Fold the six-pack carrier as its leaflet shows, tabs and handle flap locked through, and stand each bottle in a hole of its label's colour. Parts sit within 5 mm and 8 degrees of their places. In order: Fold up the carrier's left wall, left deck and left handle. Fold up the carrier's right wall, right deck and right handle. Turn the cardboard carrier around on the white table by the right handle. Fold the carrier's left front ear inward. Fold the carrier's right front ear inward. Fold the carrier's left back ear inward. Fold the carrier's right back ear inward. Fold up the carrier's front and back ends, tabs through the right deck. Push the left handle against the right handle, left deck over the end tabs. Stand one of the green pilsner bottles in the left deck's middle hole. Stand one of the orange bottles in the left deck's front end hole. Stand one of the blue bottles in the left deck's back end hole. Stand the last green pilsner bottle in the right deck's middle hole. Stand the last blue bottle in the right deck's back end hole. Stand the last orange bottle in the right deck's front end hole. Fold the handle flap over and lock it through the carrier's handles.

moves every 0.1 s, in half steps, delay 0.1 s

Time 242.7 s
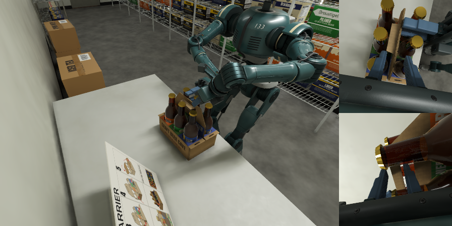C541 R515622417418500443500600500031e532602515 L525615399469583547583500555038e614575397

R565492546505500491513 L525458468500500500517
R562482543508500488500 L523460468
R550474535511502485518 L523460466500500500517
R540468527514502483500e495478498 L523460466
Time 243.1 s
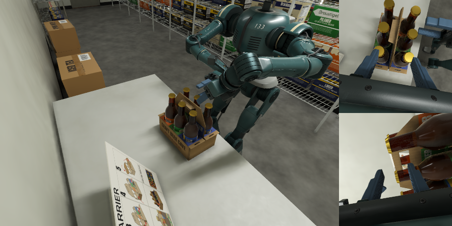C541 R528620426418508443506600504047e530602517 L531605392469583546583500555064e616571397

R533464521514500483520 L525462466500500500517
R527464517512500482500 L525460468
R525464518512500482520 L522464471
R528464519512500482500 L512478482
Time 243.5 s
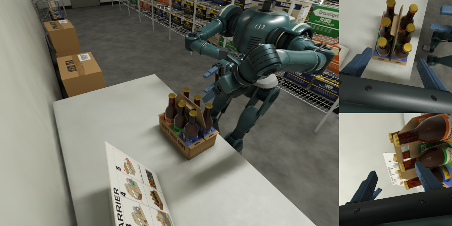C541 R536612431420524445520597514076e529598517 L536596384469583547583500556090e616568397

R527468517511502485500 L504494494
R515480511507502491500
R503494503503500497500
hold
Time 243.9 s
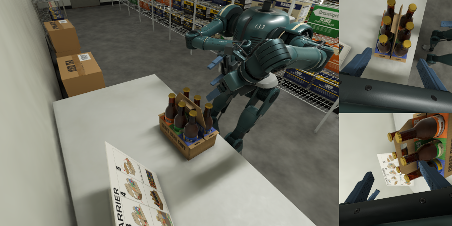C541 R541606434423537448530593522090e530595515 L538593382469583547583500556090e615566398

hold
R500500500
hold
hold
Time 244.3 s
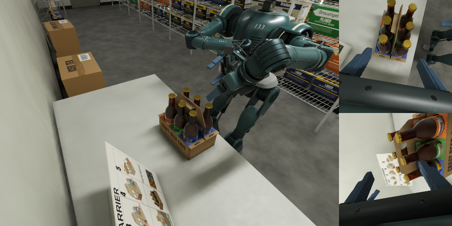C541 R541606434424538447531593522090e530595516 L538593382469583546583500556090e615566398

hold
hold
hold
hold
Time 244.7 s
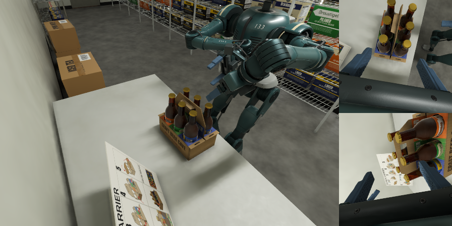C541 R541606434424538447531593522090e530595516 L537593382469583546583500556090e615566398

hold
hold
hold
hold
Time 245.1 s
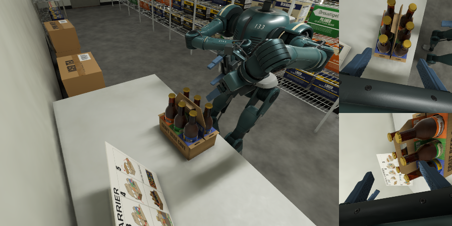C541 R541606434424538447531593522090e530595516 L537593382469583546583500556090e615566398

done
